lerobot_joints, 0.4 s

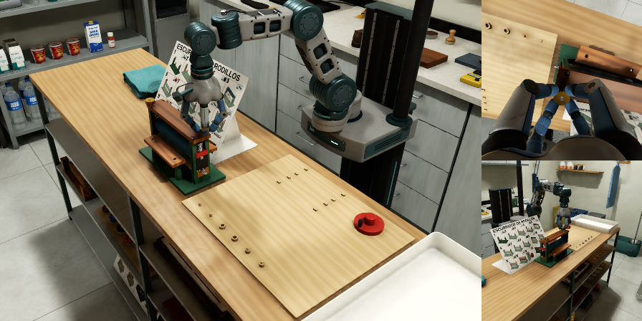R joints -30 44 21 79 2 80 105, 608 -18 195, -1 0 -100, -50 -86 1, 23, tips 0 -21 157, 21 0 157, 0 21 157, -21 0 157. Torso joints 589. Base. Camera 1209 986 875, -48 -67 -56, -81 59 0
{"j1.pos": -30.0, "j2.pos": 43.6, "j3.pos": 21.4, "j4.pos": 78.7, "j5.pos": 1.7, "j6.pos": 80.1, "j7.pos": 104.9, "grip.pos": 14, "thumb_x.pos": 0.0, "thumb_y.pos": -20.8, "thumb_z.pos": 157.2, "index_x.pos": 21.2, "index_y.pos": 0.0, "index_z.pos": 156.6, "middle_x.pos": 0.0, "middle_y.pos": 21.1, "middle_z.pos": 156.9, "ring_x.pos": -20.8, "ring_y.pos": 0.0, "ring_z.pos": 157.4, "t1.pos": 589.2, "forward.pos": 0.0, "left.pos": 0.0, "turn_left.pos": 0.0}

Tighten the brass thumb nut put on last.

{"j1.pos": -29.9, "j2.pos": 43.5, "j3.pos": 21.3, "j4.pos": 78.4, "j5.pos": 2.0, "j6.pos": 80.4, "j7.pos": 105.2, "grip.pos": 23, "thumb_x.pos": 0.0, "thumb_y.pos": -29.3, "thumb_z.pos": 157.7, "index_x.pos": 29.0, "index_y.pos": 0.0, "index_z.pos": 156.8, "middle_x.pos": 0.0, "middle_y.pos": 29.2, "middle_z.pos": 157.3, "ring_x.pos": -29.8, "ring_y.pos": 0.0, "ring_z.pos": 157.6, "t1.pos": 589.3, "forward.pos": 0.0, "left.pos": 0.0, "turn_left.pos": 0.0}
